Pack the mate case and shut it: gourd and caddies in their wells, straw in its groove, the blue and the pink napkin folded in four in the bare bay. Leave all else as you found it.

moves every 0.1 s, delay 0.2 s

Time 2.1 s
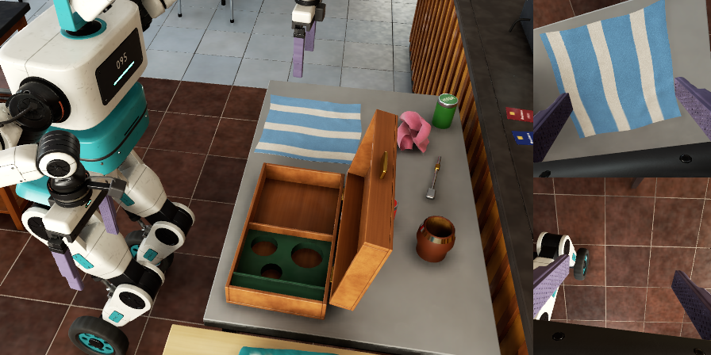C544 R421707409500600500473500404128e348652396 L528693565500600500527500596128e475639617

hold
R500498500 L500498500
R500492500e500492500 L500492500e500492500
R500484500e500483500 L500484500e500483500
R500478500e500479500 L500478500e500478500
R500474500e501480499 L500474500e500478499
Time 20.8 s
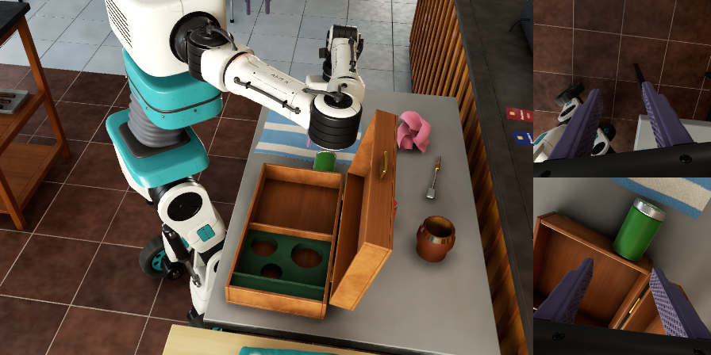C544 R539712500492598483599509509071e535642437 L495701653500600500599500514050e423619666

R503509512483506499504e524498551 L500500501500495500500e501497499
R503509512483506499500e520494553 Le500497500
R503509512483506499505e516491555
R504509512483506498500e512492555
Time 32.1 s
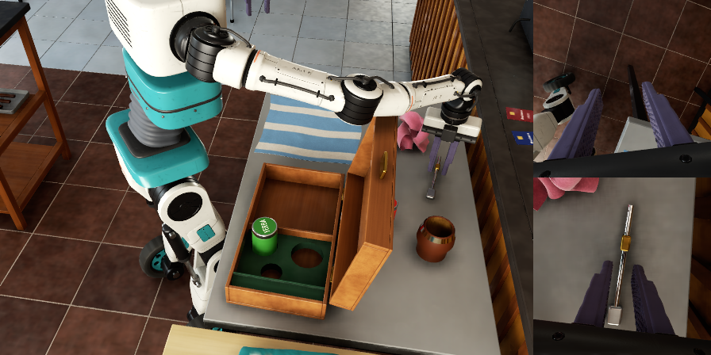C544 R616739506500600500593500463024e549658473 L495701653500600500595500531050e423619666

R500499500500500500500
R500499500
hold
hold
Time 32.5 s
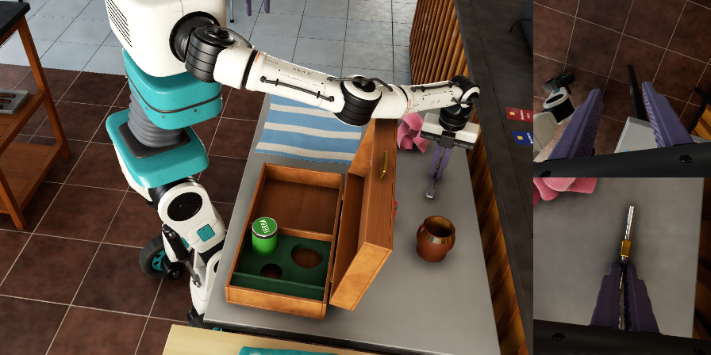C544 R616743506500600500593500463006e549659474 L495701653500600500595500531050e423619666

R496484501500502499500e500489486
R491467502501506499500
R481460503503511499500
R473460506504515499500
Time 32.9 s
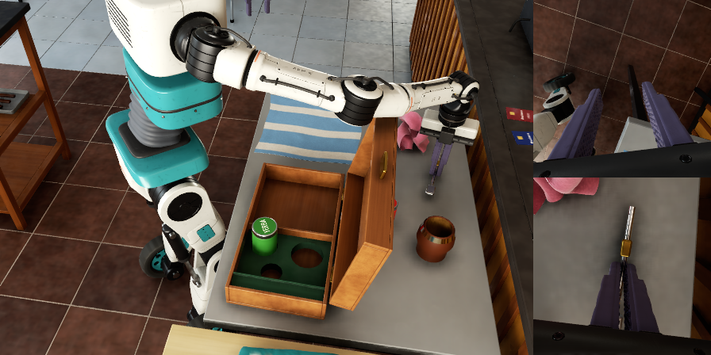C544 R615738507501600500592499461006e549658472 L495702653500600500595500531050e423619666

R467460509504517499500
R462462511504516500500
R459466511504515501500
R456469510504514501500
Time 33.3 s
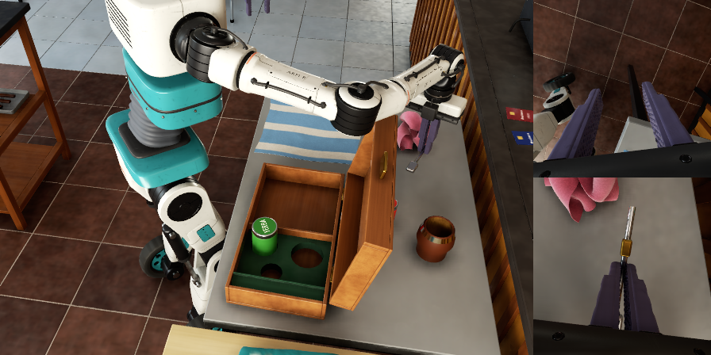C544 R603720509505600505581499442006e546651456 L495701653500600500595500531050e423619666

R453474507503513502500e488490479
R450478505502512503500e487490479
R448483499501511504500e486493480
R448488493501510504500e483495478
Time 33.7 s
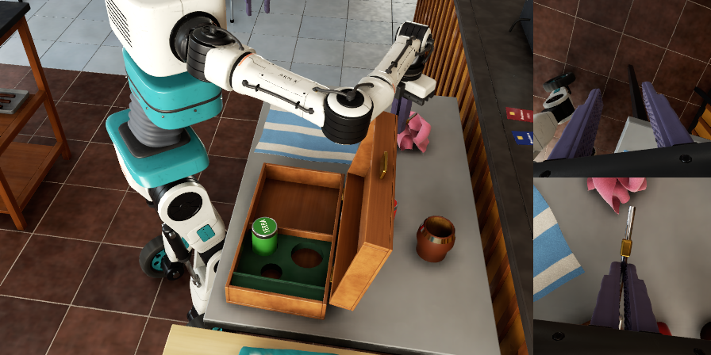C544 R583708513506599509568502426006e540646444 L495701653500600500595500531050e423619666

R449492485501510505500e479492475
R450495478500509505500
R453497471499508505500
R457500466499508505500
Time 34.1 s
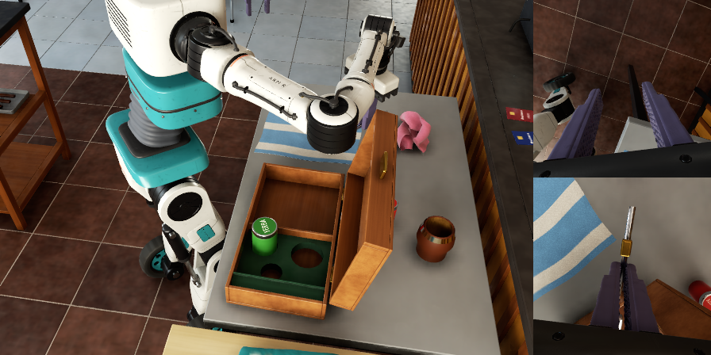C544 R561703508503600509555506417006e532643434 L495702653500600500595500531050e423619666

R461502461499508504500
R464504458499508503500
R468505456499508503500
R471505454498509503500
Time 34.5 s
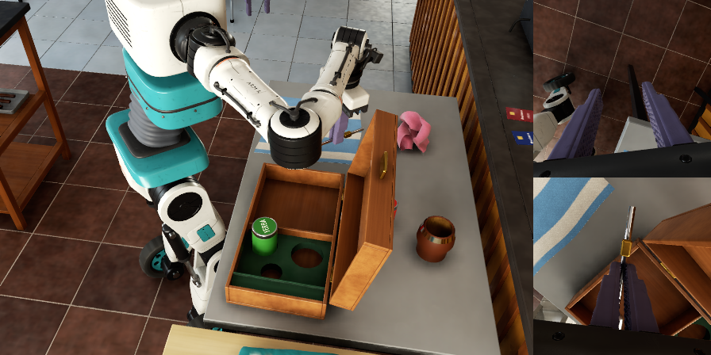C544 R543703492500600508544507411006e516640420 L495701653500600500595500531050e423619666

R474506453498509503500e437489484
R475507452498509502500e436491491
R478507451498509501500e437491497
R479507450498510501500e440491503
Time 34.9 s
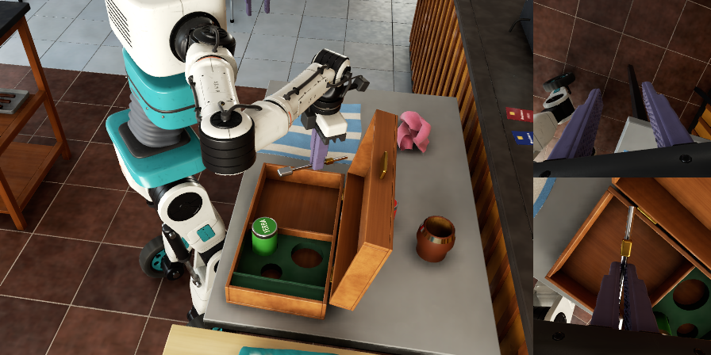C544 R531705472497600507532507405006e489634410 L495702653500600500595500531050e423619666

R481508450498511501500e446493507
R482509449498511501500
R484509449498511500500
R485509451497511500500
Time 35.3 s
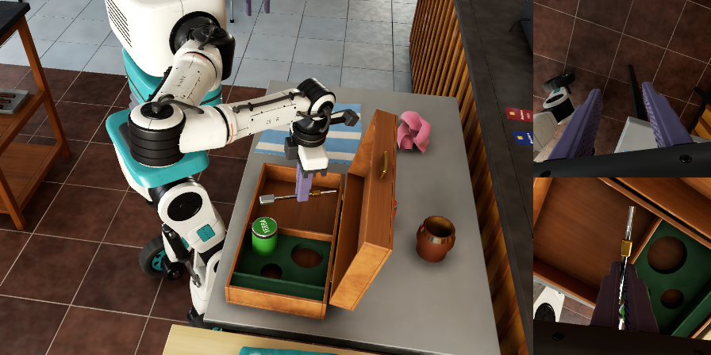C544 R522709450497600505517506402006e461630411 L495702653500600500595500531050e423619666

R489507464497508500500
R494505479498505500500e490502504 L500500500
R497504486499504500500
R496503487500503500500e499484504
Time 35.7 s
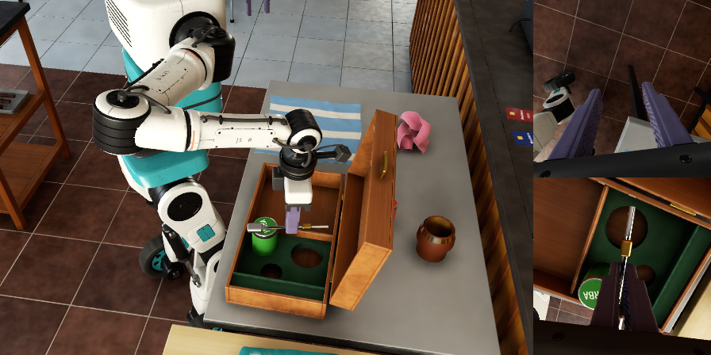C544 R517712432498600503503503400006e447628415 L495701653500600500595500531050e423619666

R496503486500503500500e511451508
R497503486499504500500e522435512
R497503485499504499500e527439516
R494507473499508499500e523457514
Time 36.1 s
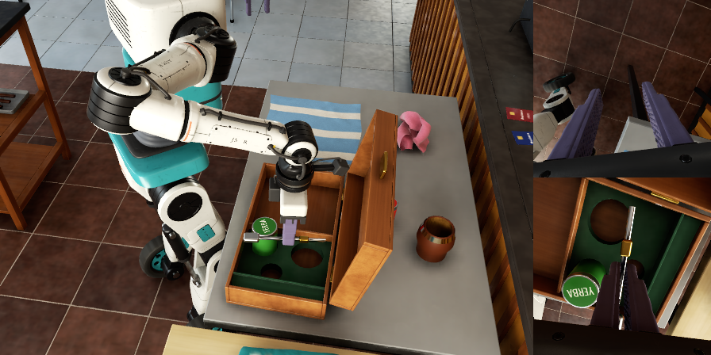C544 R515714426497600503498503400006e447619417 L495701653500600500595500531050e423619666

R491511458498512498500e510484506
R492519463498510498500
R494525477498506499500
R497518490499503500500
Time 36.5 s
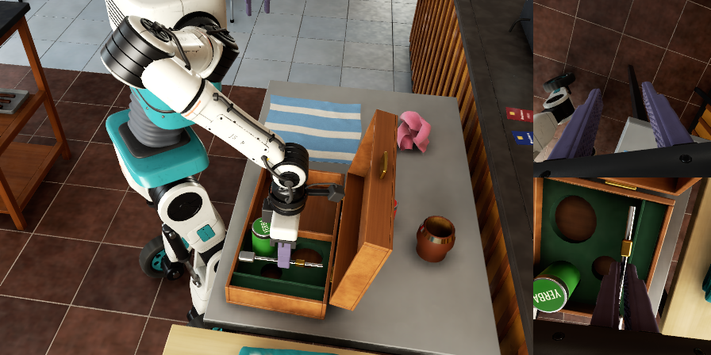C544 R513718412500600501484501401006e456602422 L495702653500600500595500531050e423619666

R499507497
hold
hold
R500507501
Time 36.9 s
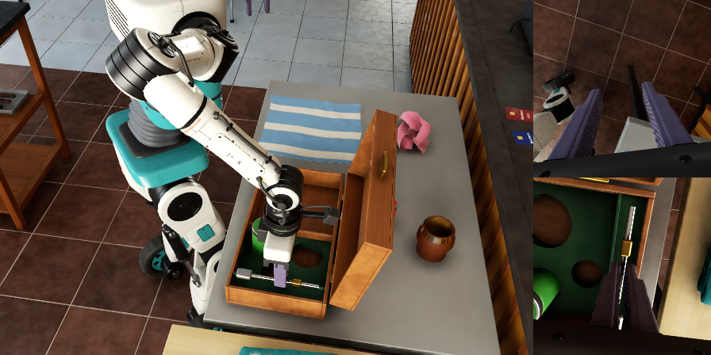C544 R512724408500600500481500402006e458605419 L495701653500600500595500531050e423619666

R500514500
R500513500
R500508500
R500504500
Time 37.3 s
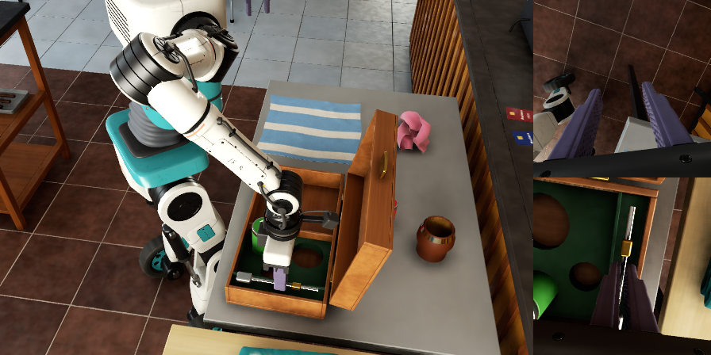C544 R511728408500600500481500402006e460606418 L495701653500600500595500531050e423619666

hold
hold
R500502500500501500510
hold
R500501500
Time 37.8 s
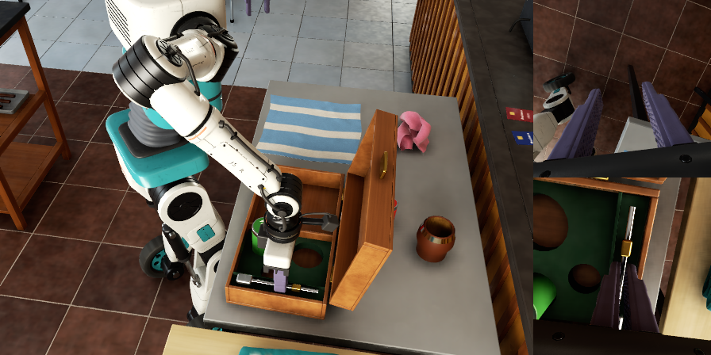C544 R512729408500600500481500402006e461607418 L495702653500600500595500531050e423619666

hold
R500500500
R500496499
R500482499499499500500
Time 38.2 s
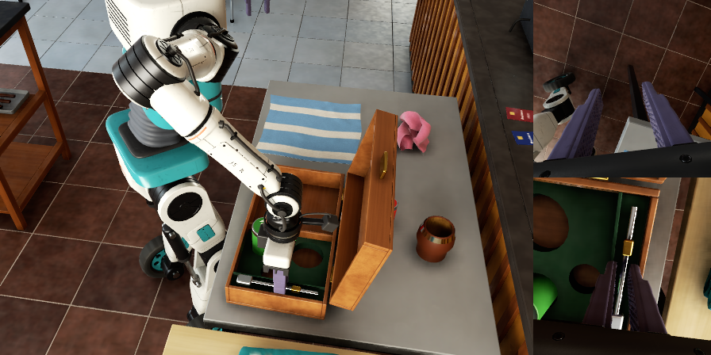C544 R512729409500600501480501402015e461607418 L495702653500600500595500531050e423619666

R501467497
R508461491500498500500
R518463482500496500500
R527471473500495500500
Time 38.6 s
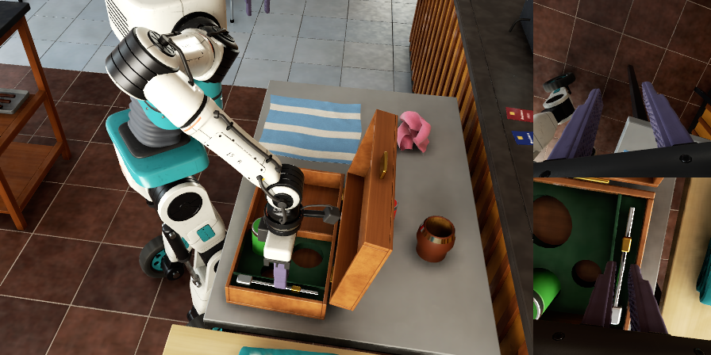C544 R512722408500600500481500402016e457604420 L495701653500600500595500531050e423619666

R533478468500494500500
R537484467501493500500
R539487467500492500500
R540490468499492500500
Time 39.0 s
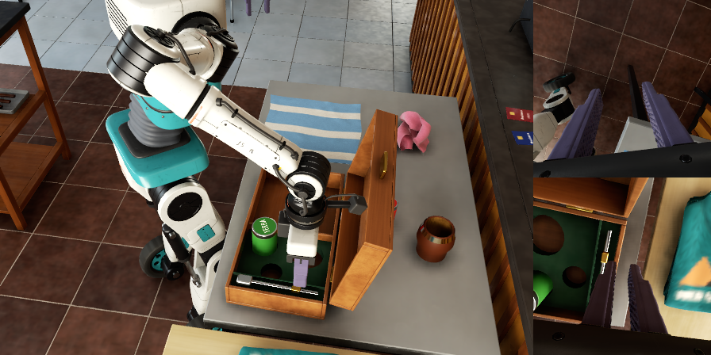C544 R522708397500600500488500401016e460604419 L495701653500600500595500531050e423619666

R542492470499493500517
R544494472499492500500
R546496476499491500540
R549499484499490500500
